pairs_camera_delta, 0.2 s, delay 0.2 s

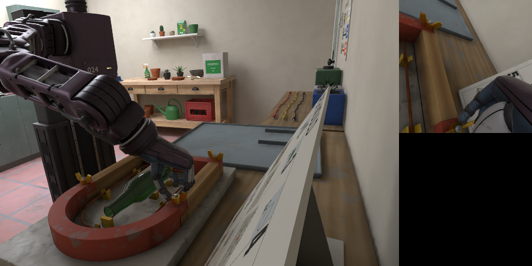R -43 108 466, 5 95 29, 95 -14 28, 7, tips 13 25 103, 14 52 104, 5 37 62, -8 34 55, -18 33 49. Base. Camera 321, -6 -95 -29

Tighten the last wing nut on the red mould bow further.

position x=+0 y=+1 z=+0 rotation rx=+0.0 ry=+0.1 rz=+0.0 grip=+8 thumb thumb_x=-1 thumb_y=-5 thumb_z=+2 index index_x=-2 index_y=+7 index_z=+2 middle middle_x=+0 middle_y=+0 middle_z=+0 ring ring_x=+0 ring_y=+0 ring_z=+0 little little_x=+0 little_y=+0 little_z=+1 | base forward=+0 left=+0 turn_left=+0.0
